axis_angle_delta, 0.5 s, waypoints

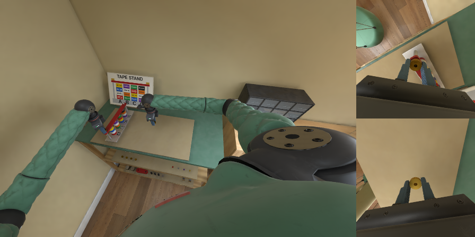R 695 -156 926, 0 0 -100, 84 -54 0, 29. L 766 166 962, 0 1 -100, 99 13 0, 28. Base. Camera 132 -39 1618, 56 -32 -77, -50 -87 0

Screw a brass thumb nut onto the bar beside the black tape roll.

right position: 15.0 7.6 3.9; rotation: 0.00 0.01 1.00 33.2; gripper: 1.7
left position: 0.0 0.0 -0.1; rotation: -0.94 0.27 0.19 0.1; gripper: 1.7
base: 0.0 0.0 0.0
